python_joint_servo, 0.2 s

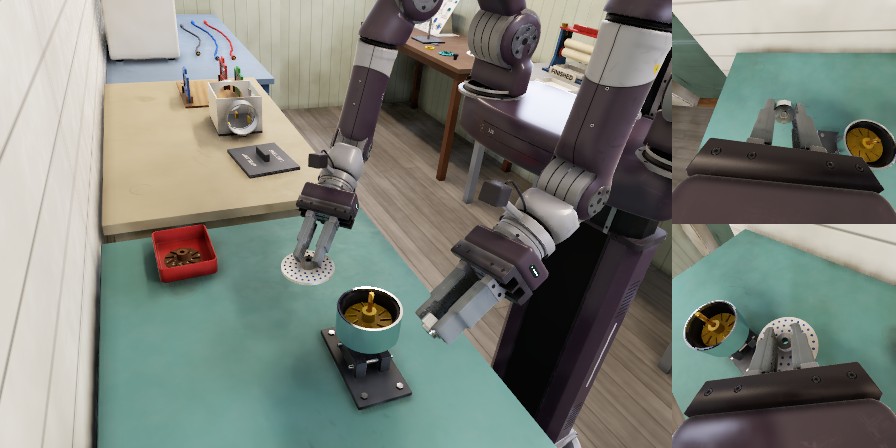R joints 5 27 73 68 131 47 9, 518 -107 138, 66 49 -57, 61 -79 1, 23. L joints 0 18 48 107 0 -48 162, 520 191 235, 82 0 -58, -17 -95 -25, 27. Torso joints 823. Base. Camera 863 479 620, -48 -71 -52, -85 53 6
right.servo_j([0.091, 0.478, 1.276, 1.186, 2.294, 0.823, 0.164])
right.gripper.move(0.023)
left.servo_j([0.005, 0.322, 0.831, 1.870, -0.003, -0.837, 2.835])
left.gripper.move(0.027)
torso.move(0.823)
base.move(0.000, 0.000, 0.000)

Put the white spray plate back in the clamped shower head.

right.servo_j([0.004, 0.290, 1.330, 1.328, 2.378, 0.819, 0.147])
right.gripper.move(0.000)
left.servo_j([0.005, 0.321, 0.831, 1.871, -0.004, -0.838, 2.835])
left.gripper.move(0.001)
